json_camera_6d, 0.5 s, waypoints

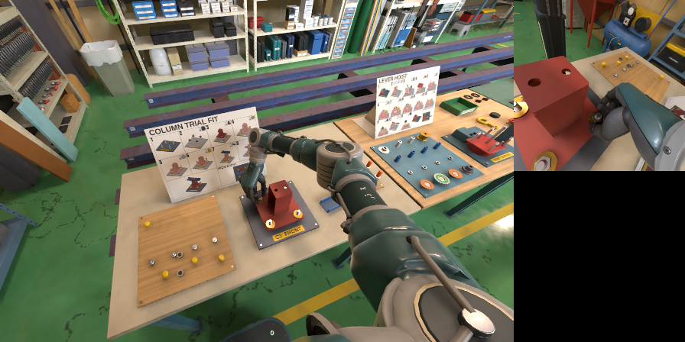R 9 100 753, 26 78 57, -65 57 -49, 19, tips 16 23 125, 15 70 126, 7 44 75, -10 40 66, -21 39 60. Base. Head -20 49. Camera 1557, 0 -65 -76
{"arm": {"position": [0.009, 0.100, 0.753], "rotation": [0.711, 0.241, -0.660, -0.653, 0.575, -0.493], "gripper": 0.019, "thumb": [0.016, 0.023, 0.125], "index": [0.015, 0.070, 0.126], "middle": [0.007, 0.044, 0.075], "ring": [-0.010, 0.040, 0.066], "little": [-0.021, 0.039, 0.060]}, "base": [0.000, 0.000, 0.000], "head": [-0.349, 0.859]}

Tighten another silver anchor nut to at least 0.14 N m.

{"arm": {"position": [0.008, 0.098, 0.754], "rotation": [0.933, -0.158, -0.322, -0.097, 0.754, -0.650], "gripper": 0.018, "thumb": [0.015, 0.023, 0.124], "index": [0.015, 0.070, 0.126], "middle": [0.007, 0.044, 0.075], "ring": [-0.010, 0.040, 0.066], "little": [-0.021, 0.039, 0.060]}, "base": [0.000, 0.000, 0.000], "head": [-0.349, 0.859]}
